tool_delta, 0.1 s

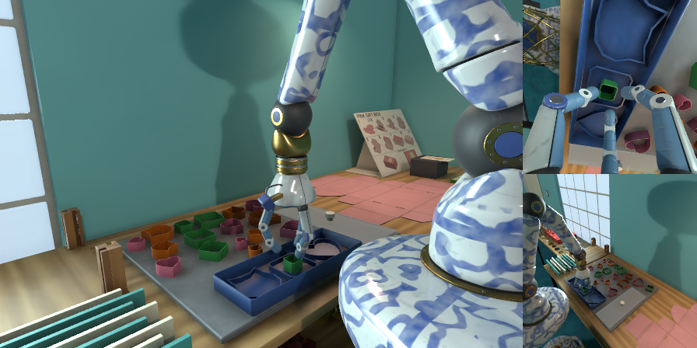R 51 288 609, 0 100 1, -46 -1 89, 38, tips 0 -27 146, 23 14 146, -24 13 147. Base. Camera 354, -1 23 97, 100 3 0

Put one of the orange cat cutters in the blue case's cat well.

R508520490501500473501t500500500i500500500m500500500 B500500500
